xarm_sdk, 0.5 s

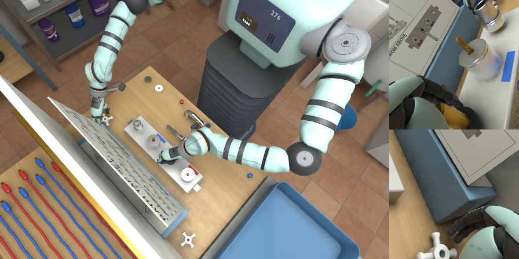R 595 -248 30, 0 0 -100, 89 46 0, 46, tips 13 9 105, 20 68 105, 5 67 105. L 519 63 51, 5 0 -100, -85 53 -4, 36, tips 13 -11 104, 20 -60 106, 5 -59 105. Base. Camera 653 234 881, -32 -22 -92, -71 70 9
right.set_servo_cartesian([594.7, -248.3, 29.9, 179.9, -0.3, 117.2])
right.set_gripper_position(481)
right.move_thumb(12.8, 9.4, 104.7)
right.move_index(20.4, 67.9, 105.4)
right.move_middle(5.4, 67.5, 105.4)
left.set_servo_cartesian([518.7, 63.5, 50.7, -177.5, 1.9, -122.1])
left.set_gripper_position(379)
left.move_thumb(13.2, -11.1, 104.4)
left.move_index(20.3, -60.1, 105.7)
left.move_middle(4.6, -59.1, 105.2)
base.move(0.0, 0.0, 0.0)

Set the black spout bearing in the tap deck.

right.set_servo_cartesian([595.1, -248.1, 13.6, 180.0, -0.2, 117.2])
right.set_gripper_position(325)
right.move_thumb(12.9, 16.5, 104.7)
right.move_index(20.4, 58.8, 105.4)
right.move_middle(5.3, 58.3, 105.4)
left.set_servo_cartesian([518.8, 63.3, 60.7, -177.5, 1.8, -122.6])
left.set_gripper_position(499)
left.move_thumb(13.3, -5.5, 104.5)
left.move_index(20.4, -68.9, 105.8)
left.move_middle(4.6, -68.0, 105.3)
